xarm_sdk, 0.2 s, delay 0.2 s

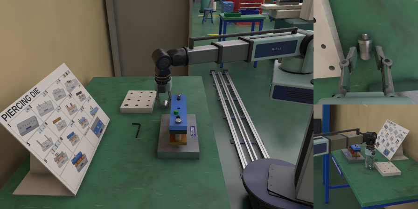R 587 418 25, 4 -17 -98, -97 -24 0, 38. Base. Camera 175 1352 556, 39 -80 -46, -91 -42 -4
arm.set_servo_cartesian([587.2, 418.2, 25.5, 179.8, -10.1, -75.8])
arm.set_gripper_position(333)
base.move(0.0, 0.0, 0.0)

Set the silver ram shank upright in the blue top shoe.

arm.set_servo_cartesian([587.0, 418.4, 19.1, 179.9, -10.0, -75.8])
